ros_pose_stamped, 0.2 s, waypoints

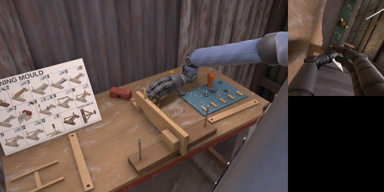R 817 -309 918, -4 100 2, -30 -3 95, 0, tips 0 -8 176, 15 8 178, -15 6 177. Base. Camera 58 247 1593, 67 -45 -59, -58 -82 -3
pose: {position: {x: 0.8172, y: -0.3093, z: 0.9184}, orientation: {x: -0.123, y: 0.691, z: 0.706, w: 0.093}}
gripper: {position: 0.0000}
thumb: {thumb_x: 0.0000, thumb_y: -0.0079, thumb_z: 0.1759}
index: {index_x: 0.0152, index_y: 0.0083, index_z: 0.1778}
middle: {middle_x: -0.0152, middle_y: 0.0059, middle_z: 0.1765}
base: {forward: 0.0000, left: 0.0000, turn_left: 0.000}

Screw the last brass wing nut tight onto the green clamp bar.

pose: {position: {x: 0.8172, y: -0.3076, z: 0.9186}, orientation: {x: -0.122, y: 0.691, z: 0.707, w: 0.093}}
thumb: {thumb_x: 0.0000, thumb_y: -0.0034, thumb_z: 0.1741}
index: {index_x: 0.0152, index_y: 0.0022, index_z: 0.1756}
middle: {middle_x: -0.0152, middle_y: 0.0045, middle_z: 0.1760}
base: {forward: 0.0001, left: 0.0001, turn_left: 0.001}
